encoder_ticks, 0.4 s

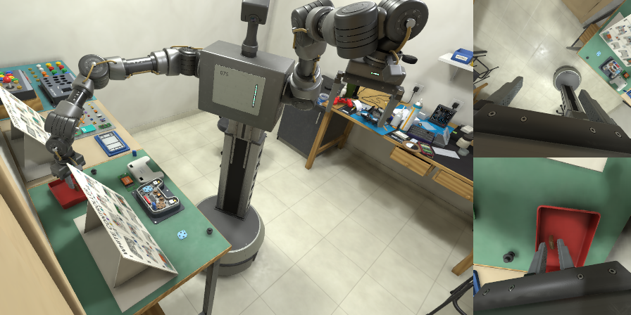R joints 92 40 -129 62 -57 18 -151, 593 -480 46, 0 0 -100, 100 -4 0, 21. L joints 146 -6 141 61 -80 115 69, 482 411 617, 0 0 -100, 0 -100 0, 110. Torso joints 813. Camera 1126 328 914, -74 -21 -63, -37 92 12
3099,2502,583,2752,1403,2254,332,21,3710,1984,3650,2738,1138,3357,2834,110,813

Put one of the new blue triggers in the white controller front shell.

3173,2631,594,3038,1374,2130,359,21,3710,1983,3650,2737,1139,3357,2834,110,813
